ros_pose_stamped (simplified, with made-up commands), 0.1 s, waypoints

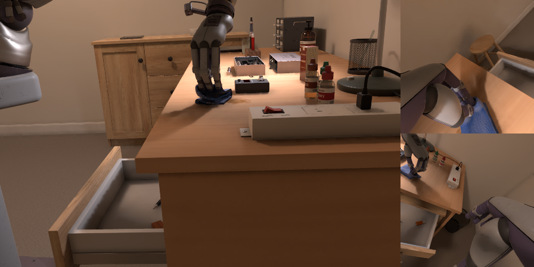R 477 137 960, 0 0 -100, 80 60 0, 106, tips 16 -12 136, 28 115 137, 6 116 138, -18 116 134. L 490 532 797, 1 -2 -100, -64 77 -2, 0, tips 16 -48 134, 23 -60 138, 5 -59 137, -12 -55 134. Camera 1140 126 942, -81 48 -32, 52 85 -5
right_pose: {position: {x: 0.4771, y: 0.1372, z: 0.9598}, orientation: {x: -0.445, y: -0.896, z: 0.000, w: 0.000}}
right_gripper: {position: 0.1056}
right_thumb: {thumb_x: 0.0164, thumb_y: -0.0121, thumb_z: 0.1357}
right_index: {index_x: 0.0284, index_y: 0.1147, index_z: 0.1373}
right_middle: {middle_x: 0.0055, middle_y: 0.1158, middle_z: 0.1379}
right_ring: {ring_x: -0.0176, ring_y: 0.1158, ring_z: 0.1339}
left_pose: {position: {x: 0.4899, y: 0.5319, z: 0.7971}, orientation: {x: 0.342, y: -0.939, z: 0.010, w: 0.000}}
left_gripper: {position: 0.0000}
left_thumb: {thumb_x: 0.0157, thumb_y: -0.0485, thumb_z: 0.1342}
left_index: {index_x: 0.0231, index_y: -0.0597, index_z: 0.1381}
left_middle: {middle_x: 0.0055, middle_y: -0.0590, middle_z: 0.1370}
left_ring: {ring_x: -0.0121, ring_y: -0.0548, ring_z: 0.1339}

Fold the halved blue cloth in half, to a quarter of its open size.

left_pose: {position: {x: 0.4875, y: 0.5348, z: 0.8008}, orientation: {x: 0.336, y: -0.942, z: 0.009, w: 0.002}}
left_thumb: {thumb_x: 0.0205, thumb_y: -0.0727, thumb_z: 0.1221}
left_index: {index_x: 0.0212, index_y: -0.0397, index_z: 0.1289}
left_middle: {middle_x: 0.0055, middle_y: -0.0510, middle_z: 0.1325}
left_ring: {ring_x: -0.0123, ring_y: -0.0555, ring_z: 0.1339}
